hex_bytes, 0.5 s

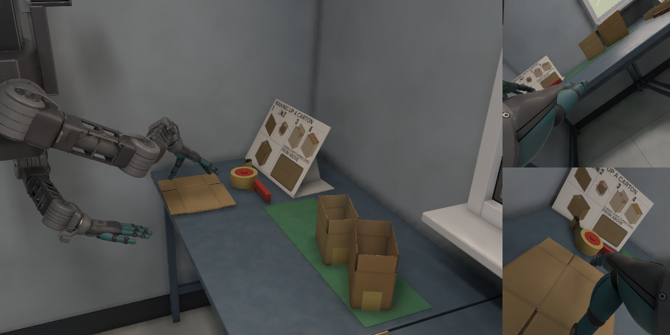R -224 769 1617, -6 100 -3, 94 7 33, 96, tips 15 -24 118, 25 127 113, 4 154 101, -18 145 97. L -399 855 1242, 28 96 9, -90 29 -32, 30, tips 55 -104 75, 27 -144 97, 5 -154 102, -18 -145 97. Base. Camera 1652, 0 41 91, 100 -1 0

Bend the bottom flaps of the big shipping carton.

83981FAF881B8077FF0008008008007FC8337DB8008008008008008007F08849EF800800800AFC800800800800800800800800800800800800800800800
